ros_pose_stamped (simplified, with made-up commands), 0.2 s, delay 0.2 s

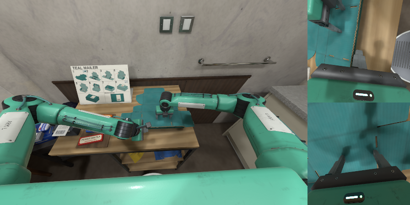R 548 -98 15, 7 0 -100, -1 -100 0, 85. L 432 28 54, 37 -42 -83, -91 1 -41, 0. Base. Camera 130 -5 647, 67 -4 -74, -5 -100 0
right_pose: {position: {x: 0.5478, y: -0.0983, z: 0.0152}, orientation: {x: -0.999, y: 0.005, z: -0.035, w: 0.000}}
right_gripper: {position: 0.0850}
left_pose: {position: {x: 0.4318, y: 0.0276, z: 0.0545}, orientation: {x: 0.638, y: -0.712, z: 0.292, w: 0.005}}
left_gripper: {position: 0.0000}
base: {forward: 0.0000, left: 0.0000, turn_left: 0.000}

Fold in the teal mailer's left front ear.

right_pose: {position: {x: 0.5467, y: -0.0978, z: 0.0006}, orientation: {x: -0.999, y: 0.003, z: -0.036, w: 0.002}}
left_pose: {position: {x: 0.4196, y: 0.1134, z: 0.0324}, orientation: {x: 0.638, y: -0.711, z: 0.297, w: 0.001}}
base: {forward: 0.0001, left: 0.0000, turn_left: 0.000}
